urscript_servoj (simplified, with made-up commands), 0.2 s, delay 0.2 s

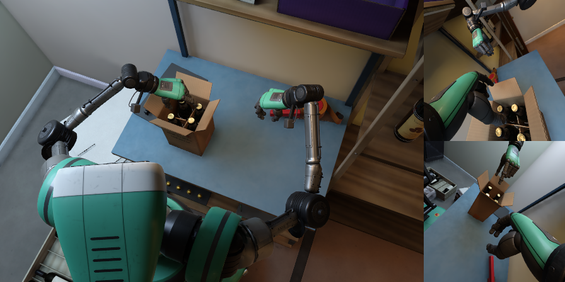R joints 53 40 -32 85 89 -96 -52, 492 -200 358, -2 -1 -100, 9 100 -1, 23, tips 15 28 125, 24 65 126, 7 66 126, -10 40 66, -22 39 59. L joints 43 48 -35 114 86 -70 -25, 435 91 366, 8 -17 -98, -31 93 -19, 54, tips 15 1 124, 15 -94 126, 7 -43 74, -10 -40 66, -22 -39 60. Torso joints 421. Base. Camera -61 -300 1448, 34 21 -92, 36 -93 -8
right: servoj([0.9266, 0.6999, -0.5503, 1.4877, 1.5482, -1.6836, -0.9137])
right: rq_move(195)
right: set_thumb([0.015, 0.028, 0.125])
right: set_index([0.024, 0.065, 0.126])
right: set_middle([0.007, 0.066, 0.126])
right: set_ring([-0.010, 0.040, 0.066])
right: set_little([-0.022, 0.039, 0.059])
left: servoj([0.7539, 0.8378, -0.6177, 1.9859, 1.5029, -1.2251, -0.4392])
left: rq_move(111)
left: set_thumb([0.015, 0.001, 0.124])
left: set_index([0.015, -0.094, 0.126])
left: set_middle([0.007, -0.043, 0.074])
left: set_ring([-0.010, -0.040, 0.066])
left: set_little([-0.022, -0.039, 0.060])
set_torso([0.421])
set_base([0.000, 0.000, 0.0000])

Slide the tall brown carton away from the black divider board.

right: servoj([0.8575, 0.7837, -0.4960, 1.5678, 1.6235, -1.7223, -0.9834])
right: set_index([0.024, 0.066, 0.125])
right: set_ring([-0.010, 0.041, 0.065])
right: set_little([-0.021, 0.040, 0.059])
left: servoj([0.6257, 0.9830, -0.4574, 1.9162, 1.6705, -1.1718, -0.3587])
left: rq_move(113)
left: set_thumb([0.015, 0.000, 0.124])
left: set_index([0.016, -0.095, 0.126])
left: set_ring([-0.010, -0.040, 0.065])
set_base([0.000, 0.000, 0.0001])
